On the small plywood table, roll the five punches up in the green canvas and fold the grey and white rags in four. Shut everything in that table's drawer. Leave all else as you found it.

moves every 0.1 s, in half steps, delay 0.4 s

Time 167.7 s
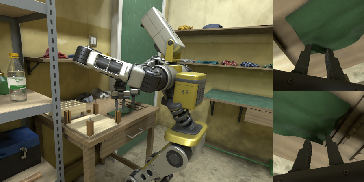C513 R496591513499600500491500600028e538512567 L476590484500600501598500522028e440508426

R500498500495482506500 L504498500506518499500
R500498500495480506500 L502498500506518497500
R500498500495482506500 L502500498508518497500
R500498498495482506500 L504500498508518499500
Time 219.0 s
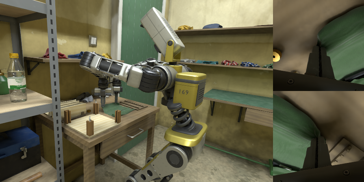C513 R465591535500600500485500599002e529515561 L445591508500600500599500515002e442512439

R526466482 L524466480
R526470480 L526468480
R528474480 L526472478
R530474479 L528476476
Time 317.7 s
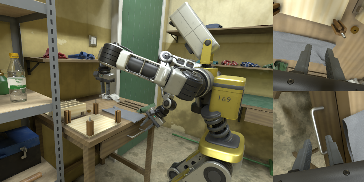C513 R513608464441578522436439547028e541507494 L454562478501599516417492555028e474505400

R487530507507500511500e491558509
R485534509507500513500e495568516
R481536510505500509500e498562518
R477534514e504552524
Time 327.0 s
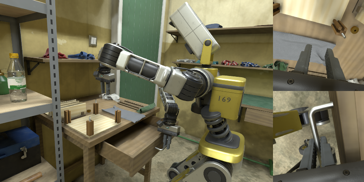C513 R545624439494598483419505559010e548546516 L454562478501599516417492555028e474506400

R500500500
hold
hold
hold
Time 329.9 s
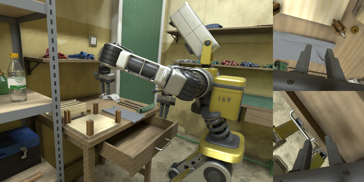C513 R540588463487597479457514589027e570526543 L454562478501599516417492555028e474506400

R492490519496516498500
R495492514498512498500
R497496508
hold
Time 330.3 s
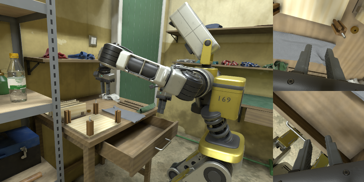C513 R537584470484596477477519595027e578525547 L454562478501599516417492555028e474506400

hold
hold
R496500502498504500503 L500500500500500498503
R493498505498510498500 L502502502
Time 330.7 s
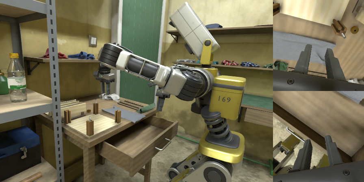C513 R536582472483596477484521596027e580524548 L454562478501599516417492555028e474506400

R489496511498514496500 L502504502
R485496515498518496500 L504504502498500500500
R480496518497526494500e504490500 L504504502
R478494520497530494500 L504506502498500498500
R476492520497530494500 L504504502
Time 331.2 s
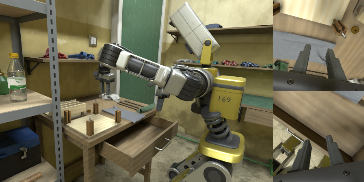C513 R535582473483596477489522597030e580524548 L454563478502599516417492555031e474506400

R476492520497530494500 L506504505498500498500
R478494522497532492500 L508506505
R478496522495532491500 L506508503498500498500
R476494522495530493500 L506506503
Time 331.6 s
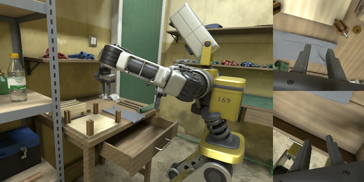C513 R530581477483596478509524597030e581523548 L455564479503599515417494556031e474507401

R476494522497530494500 L506506503498500498500
R478494522497532494500 L506506503
R478494520497532494500 L504506502498500498500
R476494522497530492500 L506506505
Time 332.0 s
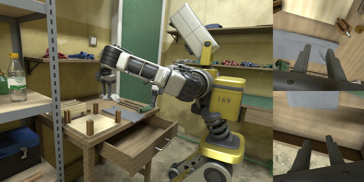C513 R525580482484596478532526591030e581523549 L456565479504599514417495556031e475507403

R476494522497530492500 L506506505498500498500
R476494522497532494500 L506506503
R478494520497532494500 L506506503500500498500
R478494520495530493500 L506506503500500498500
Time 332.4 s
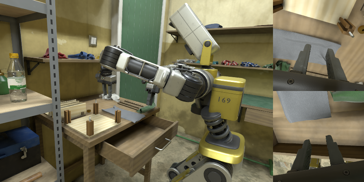C513 R520578486484596479554526580030e580522548 L457566480505599513417497556031e475508404

R476494522495530493500 L504506504498500498500
R476496522497530492500 L506506505498500498500
R476496520497532492500 L508508505498500498500
R477502514497532494500 L510512503
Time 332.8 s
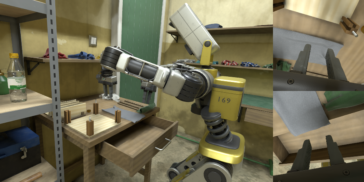C513 R515577491484597480574525562030e579522548 L459568481507599512417499556031e474509405

R477508514499532494500 L512518505
R475514512499530494500 L514522505
R475514510499530494500 L516522505
R475514510499532494500 L516520505
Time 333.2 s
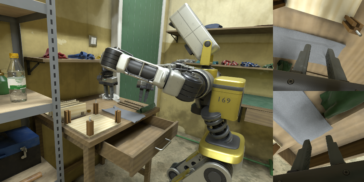C513 R510576495485597481587522545030e577521547 L460569482508599511417501556031e475509406

R475514510499532494500e479496488 L515520507
R475514510499532494500 L515522507
R475514512501530494500 L516522505
R477516512499530494500 L514522505
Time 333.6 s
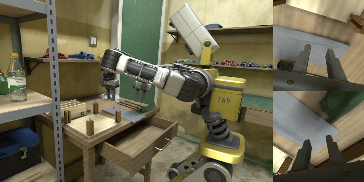C513 R505579498486598483596518523030e573522545 L463573483508599511417501556031e474511407

R477514510499532494500 L514522505
R475514510499532494500 L516522505
R475514510499532494500 L516522505
R475514510499532494500 L513522507
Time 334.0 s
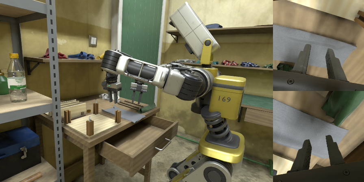C513 R499582500487598485599513500030e569522542 L466578484508599511417501556031e474512408

R475512510499530494500 L513522507
R475512510499530494500 L516520505
R477514510499530494500 L516520505
R479512508499528494500 L514518505
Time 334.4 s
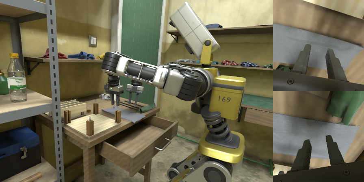C513 R494585502489598487597508476030e565523539 L469583486508599511417501556031e474514410

R483510507500522496500 L510516505
R488508505500516496500 L508512503
R491506505500512498500 L506508503
hold
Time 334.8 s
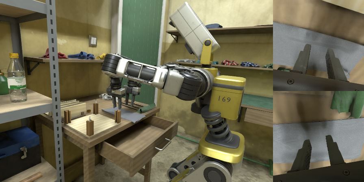C513 R489588504491599488589503454030e560525535 L473587487508599511417501556031e474515411

R498500500500502500500
hold
hold
hold
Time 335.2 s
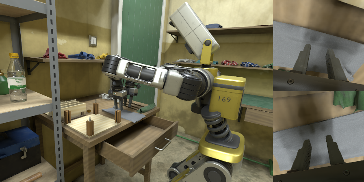C513 R486590505492599489583501444030e559526534 L474590488508599511417501556031e474516412

hold
hold
L502500498
hold
L500500500
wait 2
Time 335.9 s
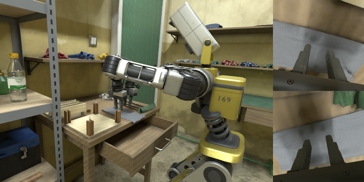C513 R486590505492599489583501444030e559526533 L474590488508599511417501556031e474516412

R500506502 L500506500
R500512502 L500512500
R500520500 L500520498
R500524500502500498500 L500524498498500502500
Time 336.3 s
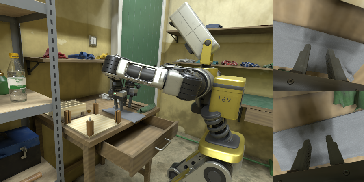C513 R486589505492599489583501444030e559526533 L474590488508599511417501556031e474516412

R500528500 L498528498
R500526500 L498526500
R502522500 L500522500
R502514500 L500514500
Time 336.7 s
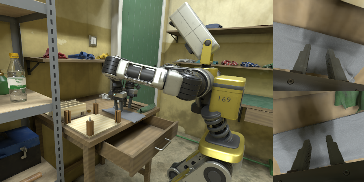C513 R486593505492599489583501444030e558527533 L474593487508599511417501556031e474518413

R500508500 L500506500500500500497
L500502500500500500496
hold
L500500500500500500503
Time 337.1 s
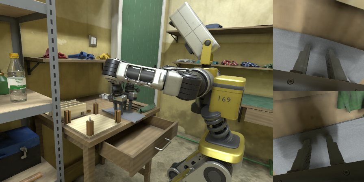C513 R486598505493599490583501444030e558530533 L474598487508599510417501556031e474520413

hold
hold
R500500500 L500502500
R500504500 L500504500
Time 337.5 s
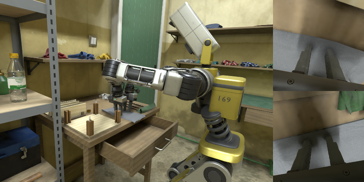C513 R486598506493599490583501444030e558530533 L474598487507599510417501556029e474520413

R500508500 L500506500
R500508500 L500506500
R500508500 L500508500
hold
hold
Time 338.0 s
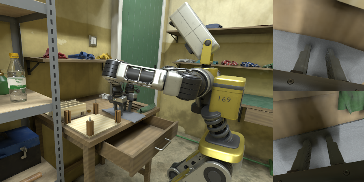C513 R486599505493599490583501444030e558530532 L474599487507599510417501556029e474521414

R500510500 L500510500
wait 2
R500508500500500498490 L500508500498500500490
R500508500500500498490 L500508500498500500490
R500508500500500500490 L500510500500500500490
R500508500500500500490 L500508500500500500490
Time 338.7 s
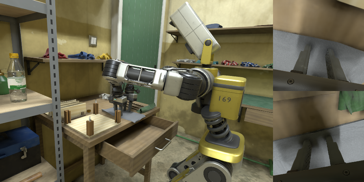C513 R486599505492599490583501444030e558530532 L474599487507599510417500556029e474521414

R500508500500500500491 L500508498500500498495
R500508500500500500494 L500508498500500498495
R500508500500500500495
L500510500
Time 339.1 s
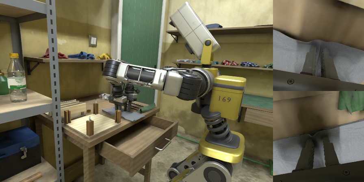C513 R486599505493599491583501444010e557530532 L474599487507599510417500556002e474521414

hold
hold
L500508498
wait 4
L500510500
hold
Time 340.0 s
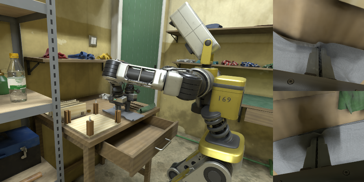C513 R486599505492599491583501444001e557530532 L474599487507599510417500556002e474521414

hold
L500508498
hold
hold
L500510500
hold
hold
L500508498
hold
hold
hold
L500510500
hold
hold
L500508498
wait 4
L500510500
hold
L500508498
hold
hold
L500510500
hold
hold
L500508498
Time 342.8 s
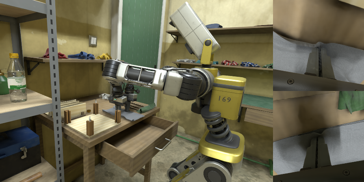C513 R486599505492599491583501444001e557530532 L474599487507599510417500556002e474521414

hold
hold
L500510500
hold
hold
L500508498
hold
hold
L500510500
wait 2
